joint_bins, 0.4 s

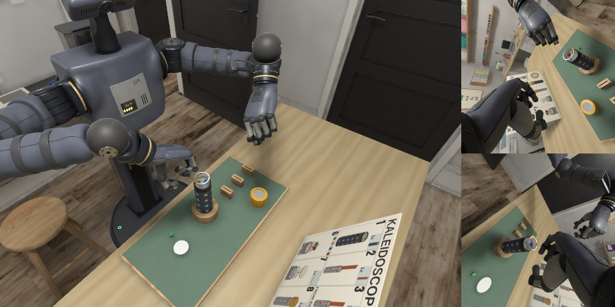R joints 114 53 -100 109 116 -53 -49, 512 -123 217, 39 3 -92, -7 100 0, 15, tips 18 26 107, 17 68 108, 6 44 74, -9 40 66, -21 39 60. L joints 87 30 -54 90 82 -81 -32, 602 81 276, 41 7 -91, -17 98 0, 10, tips 17 -29 107, 17 -65 108, 7 -43 74, -10 -40 66, -22 -39 59. Torso joints 647. Camera 869 -360 730, -47 54 -70, 75 66 1

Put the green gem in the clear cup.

112 158 108 156 78 155 162 39 128 128 128 128 128 128 128 128 128 128 128 128 128 128 128 128 128 128 128 128 128 128 26 128 128 128 128 128 128 128 128 128 128 128 128 128 128 128 128
